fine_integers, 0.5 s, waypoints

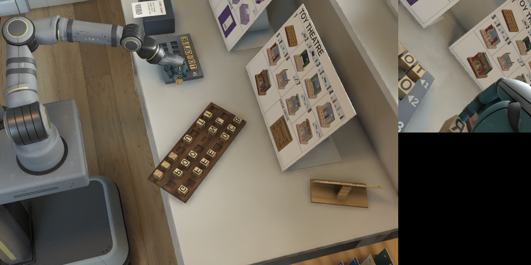R 511 156 68, 11 -17 -98, 97 -19 14, 8, tips 13 26 104, 13 55 105, 5 38 53. Base. Camera 290 -796 1255, 16 52 -84, 97 -26 3
51116,15613,6765,22726,18596,-348,837,1311,2561,10395,1276,5529,10489,501,3787,5299,0,0,0

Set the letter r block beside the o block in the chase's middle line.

53945,24995,5785,20422,20306,-399,0,1400,3519,10112,1414,4565,10213,499,3739,5367,-1,-2,-2
